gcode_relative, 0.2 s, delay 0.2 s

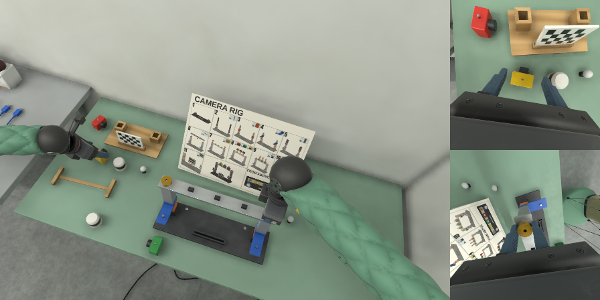R 601 -398 238, 0 0 -100, -100 7 0, 28. L 714 238 60, 48 -14 -87, -27 -96 0, 72. Base. Camera 271 -311 978, 54 10 -83, 29 -95 8

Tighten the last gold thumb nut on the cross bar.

T1 G91 G1 X0.2 Y0.0 Z0.4 A-0.1 B0.1 C-23.6 S18.5
